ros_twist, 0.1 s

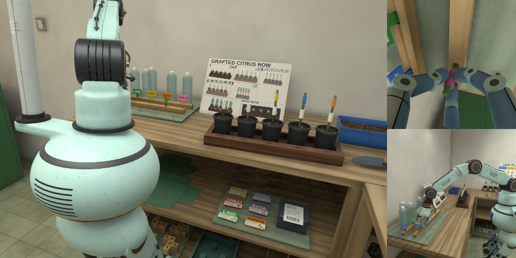R 593 411 73, 26 18 -95, -88 46 -15, 8, tips 0 -13 146, 10 6 147, -10 6 147. Base. Camera -594 -481 474, 86 33 -39, 36 -93 2

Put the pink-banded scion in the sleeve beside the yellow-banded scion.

twist: {linear: {x: 0.000, y: 0.000, z: 0.031}, angular: {x: 0.00, y: 0.00, z: 0.00}}
gripper: {position: 0.000}
thumb: {thumb_x: 0.000, thumb_y: 0.000, thumb_z: 0.000}
index: {index_x: 0.000, index_y: 0.000, index_z: 0.000}
middle: {middle_x: 0.000, middle_y: 0.000, middle_z: 0.000}
cmd_vel: {linear: {x: 0.000, y: 0.000}, angular: {z: 0.00}}
